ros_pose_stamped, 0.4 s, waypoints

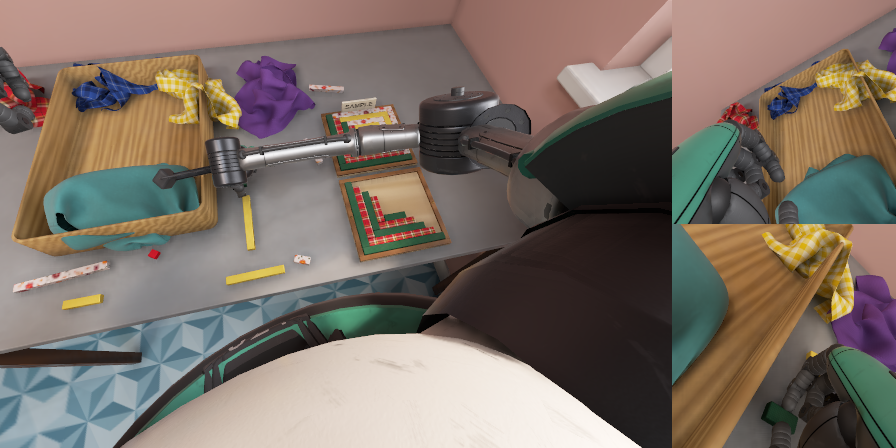R 496 -19 1, -3 0 -100, 99 -17 -3, 4, tips 18 32 106, 18 59 107, 7 44 73, -10 41 65, -21 39 58. L 468 155 302, 0 0 -100, -100 -1 0, 9, tips 18 -30 107, 18 -64 108, 6 -43 74, -10 -40 66, -22 -39 59. Base. Head -27 61. Camera 89 -30 548, 37 -23 -90, -46 -89 3
right_pose: {position: {x: 0.4962, y: -0.0193, z: 0.0012}, orientation: {x: -0.764, y: -0.645, z: 0.009, w: 0.010}}
right_gripper: {position: 0.0042}
right_thumb: {thumb_x: 0.0177, thumb_y: 0.0324, thumb_z: 0.1058}
right_index: {index_x: 0.0182, index_y: 0.0593, index_z: 0.1075}
right_middle: {middle_x: 0.0066, middle_y: 0.0439, middle_z: 0.0729}
right_ring: {ring_x: -0.0096, ring_y: 0.0405, ring_z: 0.0648}
right_little: {little_x: -0.0211, little_y: 0.0394, little_z: 0.0585}
left_pose: {position: {x: 0.4681, y: 0.1547, z: 0.3024}, orientation: {x: 0.711, y: -0.703, z: -0.001, w: 0.001}}
left_gripper: {position: 0.0087}
left_thumb: {thumb_x: 0.0177, thumb_y: -0.0299, thumb_z: 0.1068}
left_index: {index_x: 0.0179, index_y: -0.0639, index_z: 0.1076}
left_middle: {middle_x: 0.0058, middle_y: -0.0433, middle_z: 0.0743}
left_ring: {ring_x: -0.0102, ring_y: -0.0403, ring_z: 0.0656}
left_little: {little_x: -0.0216, little_y: -0.0386, little_z: 0.0591}
base: {forward: 0.0000, left: 0.0000, turn_left: 0.000}
head: {pan: -0.478, tilt: 1.058}

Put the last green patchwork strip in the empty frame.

right_pose: {position: {x: 0.4963, y: -0.0192, z: 0.0050}, orientation: {x: -0.764, y: -0.645, z: 0.009, w: 0.010}}
right_gripper: {position: 0.0000}
right_thumb: {thumb_x: 0.0179, thumb_y: 0.0380, thumb_z: 0.1039}
right_index: {index_x: 0.0192, index_y: 0.0526, index_z: 0.1056}
right_middle: {middle_x: 0.0066, middle_y: 0.0440, middle_z: 0.0683}
right_ring: {ring_x: -0.0096, ring_y: 0.0405, ring_z: 0.0606}
right_little: {little_x: -0.0202, little_y: 0.0404, little_z: 0.0546}
left_pose: {position: {x: 0.4677, y: 0.1552, z: 0.3028}, orientation: {x: 0.711, y: -0.703, z: 0.000, w: 0.000}}
left_thumb: {thumb_x: 0.0177, thumb_y: -0.0294, thumb_z: 0.1070}
left_index: {index_x: 0.0176, index_y: -0.0630, index_z: 0.1085}
left_middle: {middle_x: 0.0067, middle_y: -0.0437, middle_z: 0.0732}
left_ring: {ring_x: -0.0102, ring_y: -0.0403, ring_z: 0.0658}
left_little: {little_x: -0.0213, little_y: -0.0386, little_z: 0.0591}
base: {forward: -0.0001, left: -0.0007, turn_left: 0.000}
